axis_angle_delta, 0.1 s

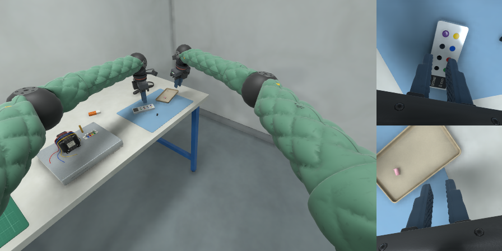R 1141 -182 83, 26 15 -96, 53 -85 1, 19. L 1052 24 60, 0 0 -100, -98 -22 0, 19. Camera 153 -20 582, 75 -17 -63, -22 -97 0

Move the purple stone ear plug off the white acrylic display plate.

right position: 0.1 0.1 0.0
left position: 0.3 -1.6 -1.0
